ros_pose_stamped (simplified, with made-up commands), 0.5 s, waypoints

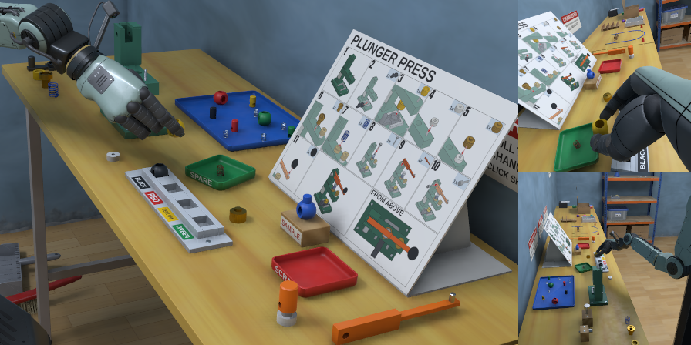R 198 -594 109, 66 -34 -67, -46 -89 -1, 14, tips 19 32 149, 20 78 150, 8 54 76, -13 51 68. Camera -740 -1565 623, 71 58 -40, 65 -75 6
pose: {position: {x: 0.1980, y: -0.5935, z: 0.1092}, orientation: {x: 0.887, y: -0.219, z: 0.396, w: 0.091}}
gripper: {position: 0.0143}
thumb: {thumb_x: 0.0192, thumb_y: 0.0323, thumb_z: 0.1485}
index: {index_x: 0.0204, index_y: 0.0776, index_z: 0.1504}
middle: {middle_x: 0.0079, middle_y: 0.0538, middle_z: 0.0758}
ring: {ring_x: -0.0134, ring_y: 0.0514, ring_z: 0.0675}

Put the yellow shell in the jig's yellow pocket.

pose: {position: {x: 0.0908, y: -0.6644, z: 0.0833}, orientation: {x: 0.867, y: -0.362, z: 0.317, w: 0.130}}
gripper: {position: 0.0000}
thumb: {thumb_x: 0.0205, thumb_y: 0.0429, thumb_z: 0.1457}
index: {index_x: 0.0218, index_y: 0.0675, index_z: 0.1479}
middle: {middle_x: 0.0078, middle_y: 0.0539, middle_z: 0.0764}
ring: {ring_x: -0.0133, ring_y: 0.0506, ring_z: 0.0680}
